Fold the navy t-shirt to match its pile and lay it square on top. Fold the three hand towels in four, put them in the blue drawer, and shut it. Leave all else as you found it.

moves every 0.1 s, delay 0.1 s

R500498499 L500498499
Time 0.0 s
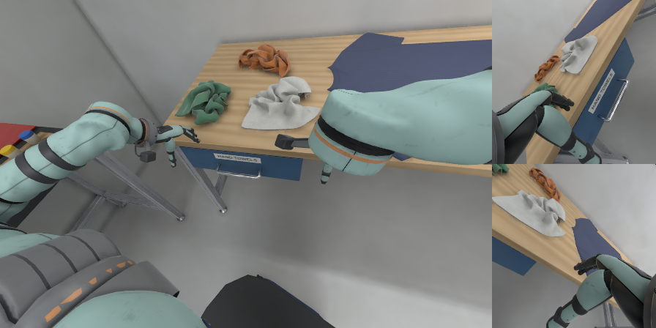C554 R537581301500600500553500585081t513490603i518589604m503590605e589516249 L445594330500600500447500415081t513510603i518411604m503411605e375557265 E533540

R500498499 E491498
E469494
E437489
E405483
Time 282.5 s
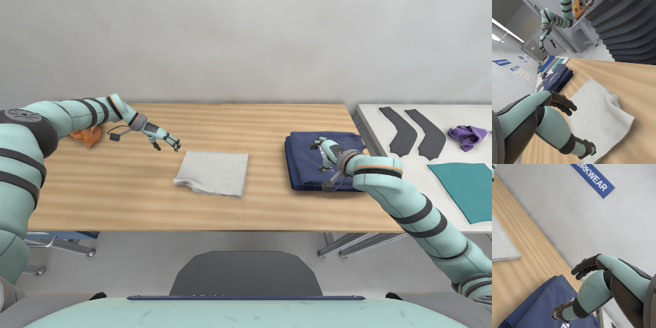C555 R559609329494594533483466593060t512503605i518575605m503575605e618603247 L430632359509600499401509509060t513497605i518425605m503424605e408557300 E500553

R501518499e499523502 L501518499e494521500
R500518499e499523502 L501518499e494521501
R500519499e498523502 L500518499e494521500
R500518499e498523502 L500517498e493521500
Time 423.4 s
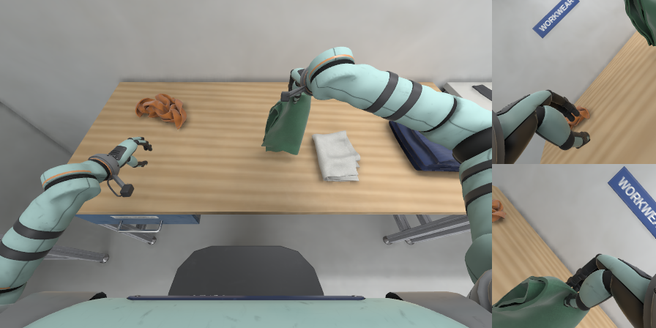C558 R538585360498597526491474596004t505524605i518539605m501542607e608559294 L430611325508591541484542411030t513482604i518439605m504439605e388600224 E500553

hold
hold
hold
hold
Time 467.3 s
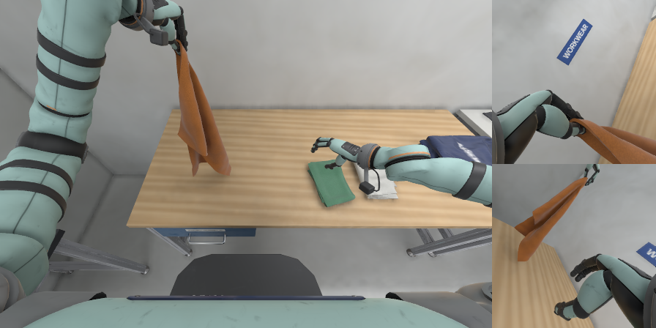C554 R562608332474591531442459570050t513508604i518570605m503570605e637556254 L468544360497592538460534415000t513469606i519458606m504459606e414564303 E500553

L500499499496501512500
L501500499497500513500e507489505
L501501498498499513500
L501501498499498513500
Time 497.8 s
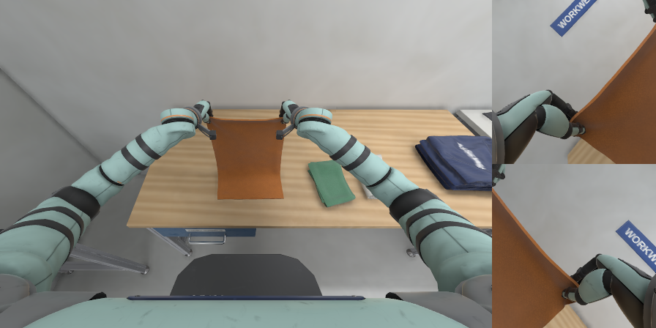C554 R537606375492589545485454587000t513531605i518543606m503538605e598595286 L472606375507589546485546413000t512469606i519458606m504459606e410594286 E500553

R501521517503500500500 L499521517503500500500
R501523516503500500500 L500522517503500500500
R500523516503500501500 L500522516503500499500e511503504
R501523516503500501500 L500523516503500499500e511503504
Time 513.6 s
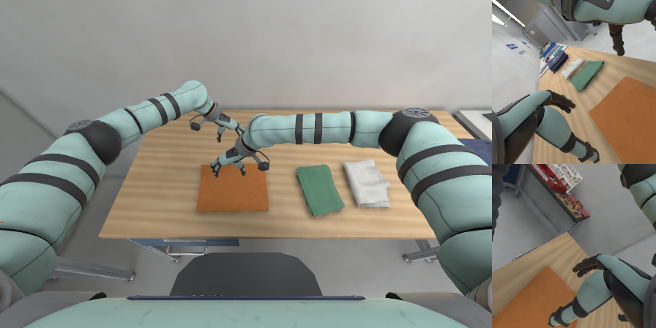C555 R491625327500600500400500498075t513495604i518583605m503583605e581560308 L490625365500600500400500497075t513504605i518417605m504417605e428566306 E500553

R500521498e501529501 L499520498e500531501
R500518499e501525502 L500517498e500527501
R500517499e501524502 L501517499e500525502
R501517499e501523503 L500517499e499524502
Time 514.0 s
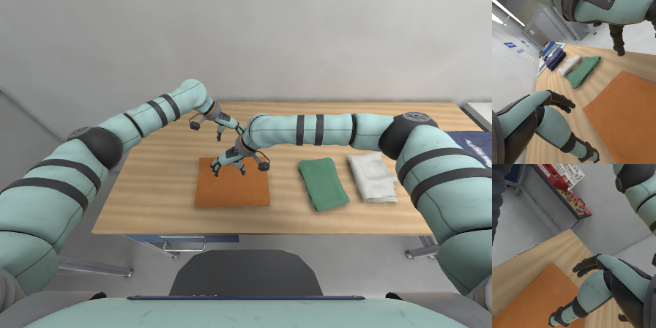C556 R491625325500600499400500498075t513495604i518583605m503583605e582563306 L490625363500600500400500497075t513504605i518417605m504417605e428571304 E500553

R501518499e501523503 L500518499e499525502
R500516499e501522504 L500517499e499525503
R500518499e501525504 L500518498e499527503
R500519499e501525504 L500519498e499527503
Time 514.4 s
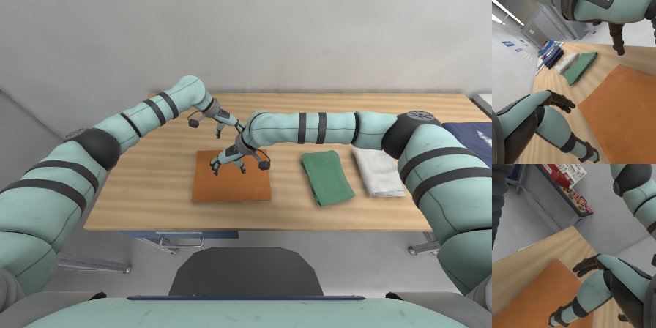C557 R491624322500600500400500498075t513495604i518583605m503583605e583564304 L490624360500600500400500497075t513504605i518417605m504417605e426572302 E500553

R500518498e501523504 L500517499e499525503
R500517498e501523504 L500516499e499524503
R500516499e501522505 L500515499e498524503
R500516499e502523505 L500517498e498526504
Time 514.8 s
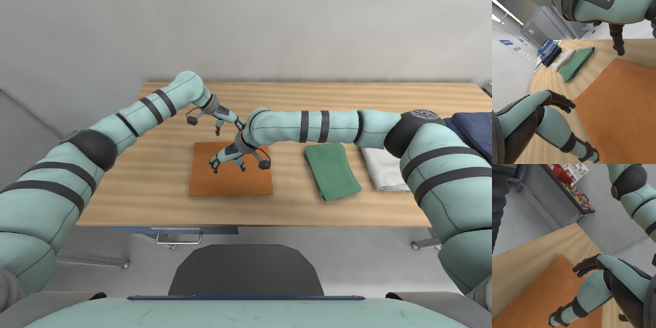C559 R491623318500600500400500498075t513495604i518583605m503583605e584565302 L490623356500600500400500497075t513504605i518417605m504417605e425574299 E500553

R500515499e502522506 L500515498e497525504
R501510499e502518506 L501510499e497522505
R501504499e502511504 Le499513503
R500499498 L500498498
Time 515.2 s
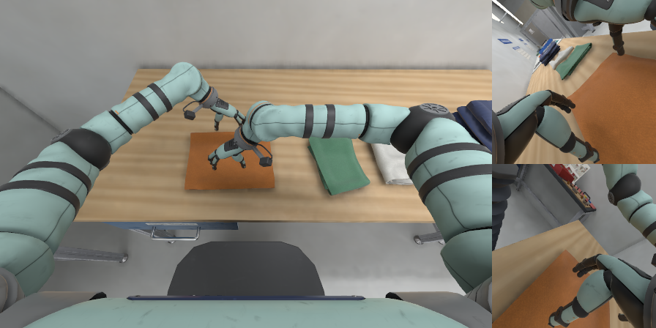C561 R492619313500600500400500498075t513495604i518583605m503583605e585564300 L490620351500600500400500497075t513504605i518417605m504417605e422575296 E500553

hold
hold
hold
R500502500 L500502500
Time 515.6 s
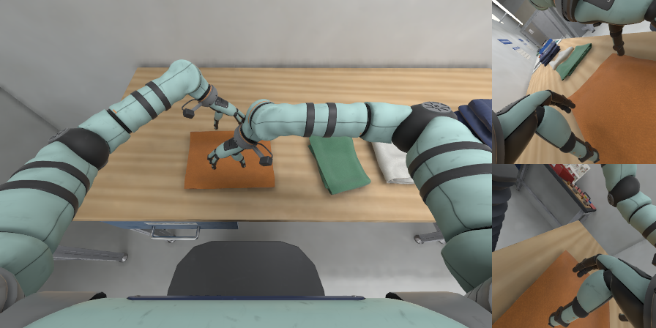C561 R492619313500600500400500498075t513495604i518583605m503583605e585564301 L490619351500600500400500497075t513504605i518417605m504417605e422575296 E500553

R500508500 L500508500
R500514500 L501514498
R500517499 L501517497
R500518499 L500517498
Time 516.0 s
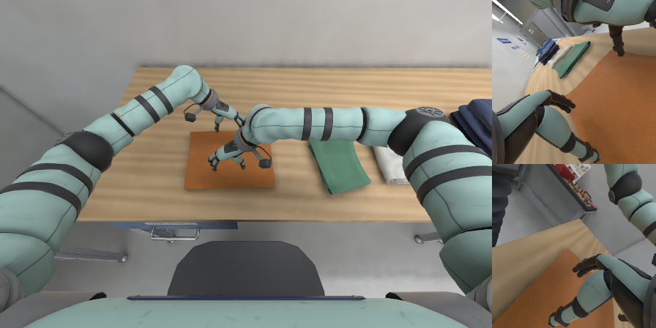C561 R491623313500600499400500498075t513495604i518583605m503583605e585566300 L490624351500600500400500497075t513504605i518417605m504417605e423577295 E500553

R500517499501500500500 L500517498
R500516499 L501516498
R501509499 L501509499
R501502499
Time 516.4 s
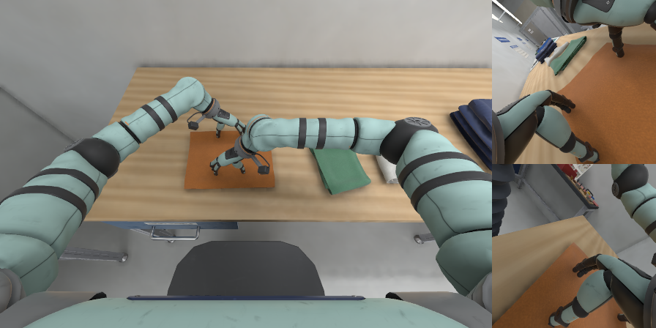C561 R491631314500600500400500498075t513495604i518583605m503583605e584572299 L490631351500600500400500497075t513504605i518417605m504417605e424581294 E500553

hold
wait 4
R501499500
L501499498
R500499499
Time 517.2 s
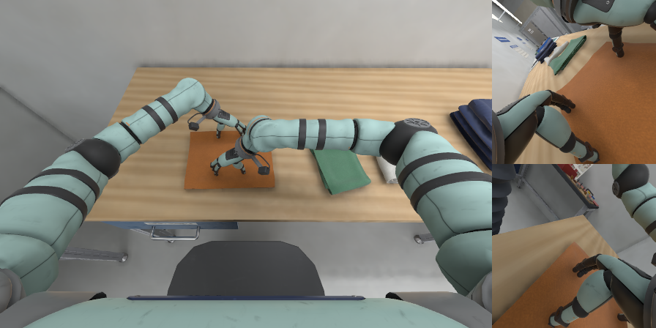C561 R491631314500600500400500498075t513495604i518583605m503583605e584572299 L490631351500600500400500497075t513504605i518417605m504417605e425581294 E500553

hold
hold
R500502499 L500501499
R500505499 L500504499
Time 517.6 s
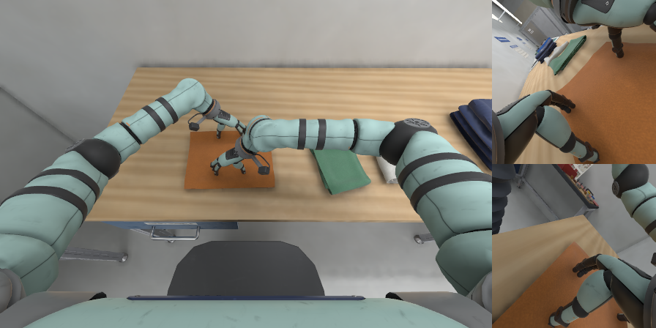C561 R491631314500600500400500498075t513495604i518583605m503583605e584572299 L490631351500600500400500497075t513504605i518417605m504417605e425582294 E500553

R501505499 L500505499
R500504498 L500504499
R500503498 L500502499
hold
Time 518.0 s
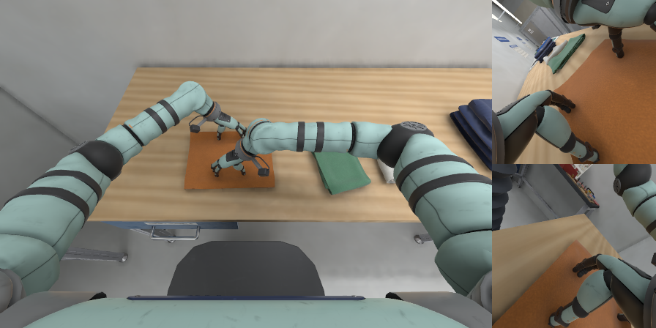C561 R491634314500600500400500498075t512495604i518583605m503583605e583574298 L490634351500600500400500497075t513504605i518417605m504417605e426583294 E500553

hold
R500500499t500504500i500496500m501496500 Lt500497500i500502500m500503500
Rt500506500i500494500m501494500 Lt500495500i500504500m500506500
Ri500494500
Rt500506500i500494500m500494500 Lt500495500i500505500m500506500
Rt500507500i500493500m500494500 Lt500495500i500505500m500505500
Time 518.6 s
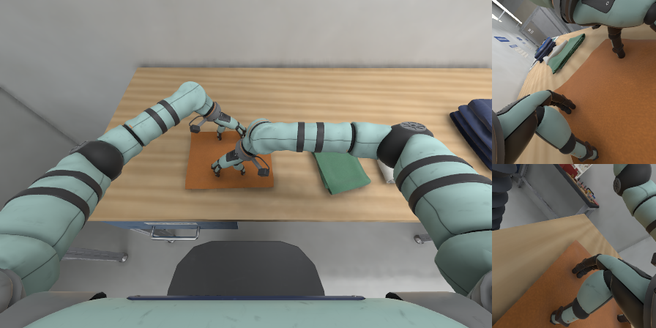C561 R491634314500600500400500498067t512499604i518579605m504579605e583574298 L490634351500600500400500497068t513501604i518420605m504421605e426583294 E500553

Rt500507500i500493500 Lt500495500m500505500
Rt501507501i500493501m500495501 Lt500495500i500505500m500505500
Rt501507501i500493501m500495501 Lt500495500i500505500m500505500
Ri500494500m500495500 Lt500495500i500505500m500505500
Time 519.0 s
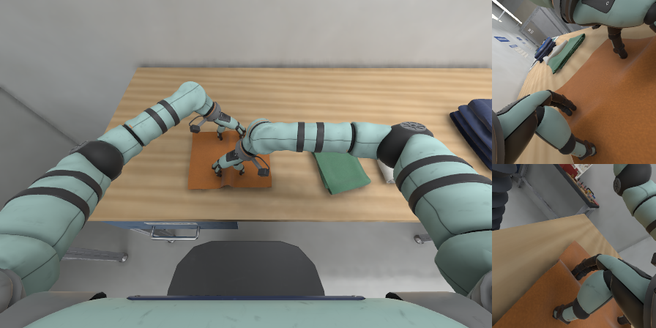C561 R491634314500600500400500498056t512504604i518572605m504574605e583574298 L490634351500600500400500497060t513497604i518424605m504426605e426583294 E500553

Ri500496500m500495500 Lt500495500i500505500m500505500
Rt500503500i500496500m500495500 Lt500495500i500505500m500505500
Ri500495500m500495500 Lt500495500i500505500m500505500
Rt500503500m500495500 Lt500495500i500505500m500505500
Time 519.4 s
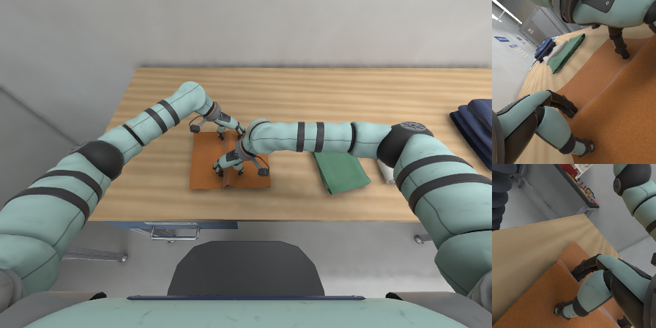C561 R491634314500600500400500498048t512507605i518568605m503568605e583574298 L490634351500600500400500497050t513493604i518430605m504431605e426583294 E500553

Rt500503500i500495500m500495500 Lt500495500i500505500m500505500
Rt500504500i500495500m500495500 Lt500495500i500505500m500504500
Ri500495500m500495500 Lt500495500i500505500m500504500
Rt501504500i500494500m500495500 Lt500495500i500505500m500504500
